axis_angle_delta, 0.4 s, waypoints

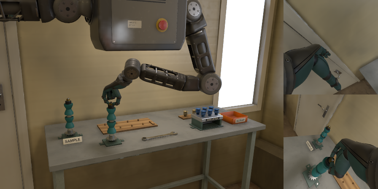R 201 47 191, 7 4 -100, 87 49 8, 5, tips 11 33 107, 19 60 108, 7 45 63, -10 44 55. L 456 444 598, 0 0 -100, -100 0 0, 96, tips 15 12 123, 21 -106 124, 4 -106 125, -13 -107 122. Base. Camera -863 361 509, 89 -40 -23, -41 -91 1

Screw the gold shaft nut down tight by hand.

right position: 0.1 -0.3 -0.2; rotation: -0.02 -0.06 -1.00 7.6; gripper: 0.0; thumb: 1.2 2.3 -1.6; index: 0.4 -2.1 -1.4; middle: 0.0 0.0 0.0; ring: 0.0 0.0 0.0
left position: 0.0 0.0 0.0
base: 0.0 0.0 0.0
